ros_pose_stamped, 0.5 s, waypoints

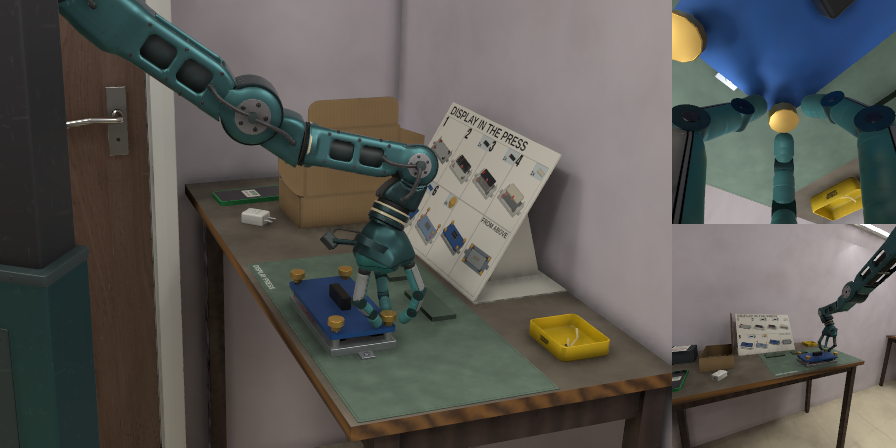R 265 -451 60, 12 -8 -99, 80 -59 14, 33, tips 0 -25 152, 22 13 152, -22 12 152. Base. Camera -1162 -755 731, 91 25 -34, 27 -96 2
pose: {position: {x: 0.2645, y: -0.4510, z: 0.0595}, orientation: {x: 0.891, y: 0.449, z: 0.035, w: 0.063}}
gripper: {position: 0.0334}
thumb: {thumb_x: 0.0000, thumb_y: -0.0249, thumb_z: 0.1519}
index: {index_x: 0.0219, index_y: 0.0126, index_z: 0.1520}
middle: {middle_x: -0.0215, middle_y: 0.0124, middle_z: 0.1521}
base: {forward: 0.0000, left: 0.0000, turn_left: 0.000}

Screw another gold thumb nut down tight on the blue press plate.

pose: {position: {x: 0.2650, y: -0.4512, z: 0.0594}, orientation: {x: 0.474, y: 0.877, z: 0.066, w: 0.034}}
gripper: {position: 0.0336}
thumb: {thumb_x: 0.0000, thumb_y: -0.0250, thumb_z: 0.1519}
index: {index_x: 0.0218, index_y: 0.0130, index_z: 0.1519}
middle: {middle_x: -0.0212, middle_y: 0.0121, middle_z: 0.1520}
